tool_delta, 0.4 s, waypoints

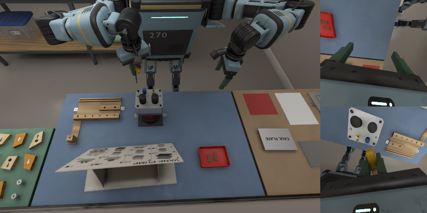R -94 503 481, 0 100 -1, -85 -1 -53, 15. L 283 547 495, -8 100 0, 5 0 100, 104. Base. Camera 1643, 2 85 52, 100 -2 0

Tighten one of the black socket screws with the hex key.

R498500511500500500485 L500500499500500500500 B500500500
